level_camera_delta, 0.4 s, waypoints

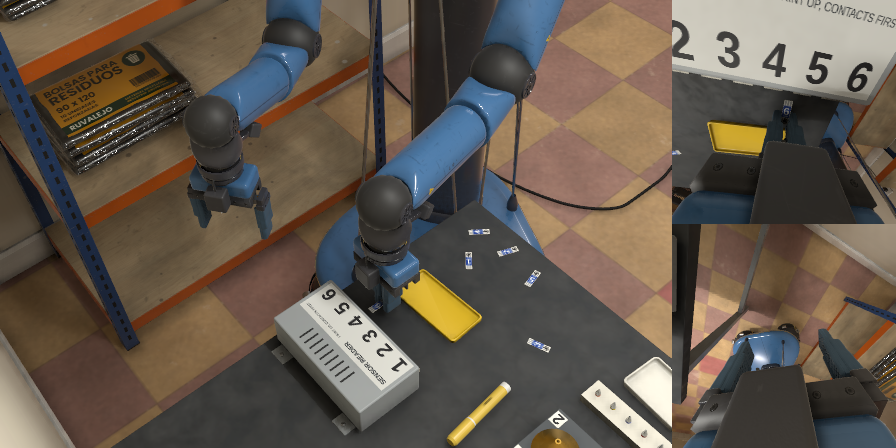R -232 1062 897, 0 100 0, -96 0 28, 94. L 6 1109 771, 0 100 0, -62 0 79, 9. Camera 1137, -5 77 64, 100 7 0

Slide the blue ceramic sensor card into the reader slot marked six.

R500500500 L471500530500500500497
